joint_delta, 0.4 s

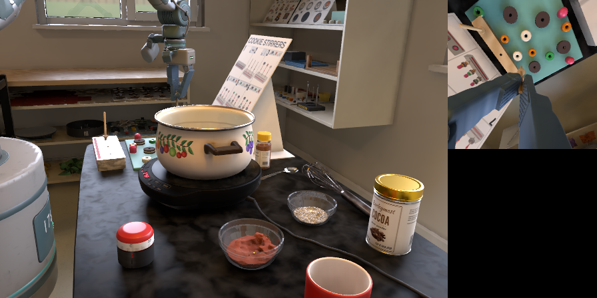R joints -45 47 75 0 57 2, 508 471 165, 1 1 -100, -67 74 0, 4. Torso joints 146. Base. Camera 284 -710 397, 29 90 -32, 95 -30 2

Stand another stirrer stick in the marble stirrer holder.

R476379730500397524496 B500500500
